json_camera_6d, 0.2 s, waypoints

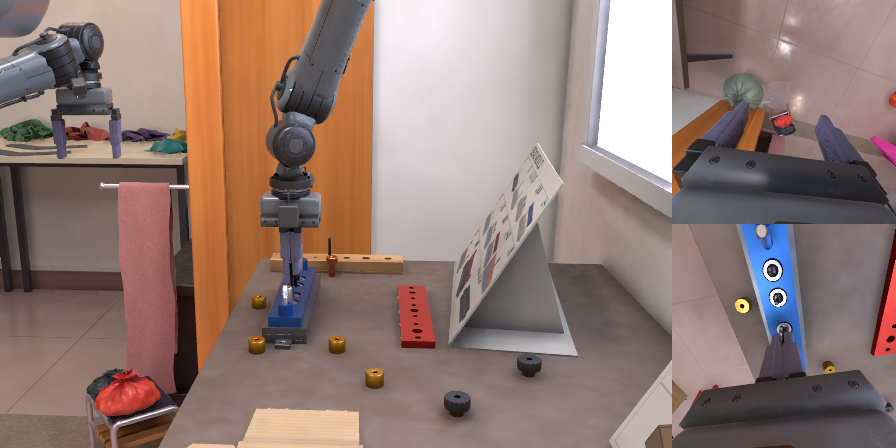R -75 70 1219, 0 97 25, 100 2 -5, 5. L -482 -141 1415, 0 97 25, -100 1 -5, 94. Base. Camera 466, 0 -97 -25
{"right": {"position": [-0.075, 0.070, 1.219], "rotation": [0.056, -0.254, 0.966, 0.998, 0.019, -0.053], "gripper": 0.005}, "left": {"position": [-0.482, -0.141, 1.415], "rotation": [0.055, 0.249, -0.967, -0.999, 0.012, -0.053], "gripper": 0.094}, "base": [0.000, 0.000, 0.000]}

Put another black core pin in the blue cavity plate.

{"right": {"position": [-0.075, 0.075, 1.220], "rotation": [0.056, -0.253, 0.966, 0.998, 0.019, -0.053], "gripper": 0.000}, "left": {"position": [-0.482, -0.141, 1.415], "rotation": [0.055, 0.249, -0.967, -0.999, 0.013, -0.053], "gripper": 0.094}, "base": [0.000, 0.000, 0.000]}
